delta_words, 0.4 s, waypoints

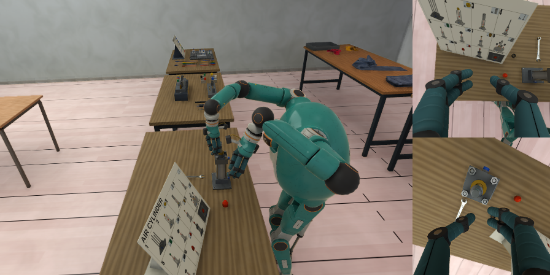R 7 717 1092, 0 100 1, 46 1 -89, 21, tips 0 -19 145, 12 19 146, -12 18 147. L 75 603 779, -42 91 -2, -1 2 100, 30, tips 0 24 146, 12 -23 147, -12 -23 147. Base. Camera 940, -2 51 86, 100 3 0

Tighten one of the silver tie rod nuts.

R left 18 up 13 near 3 ccw 29 open 1t500501500i500499500m500501500 L away 1 cw 1 open 1t500501500i500499500m500499500 B500500500
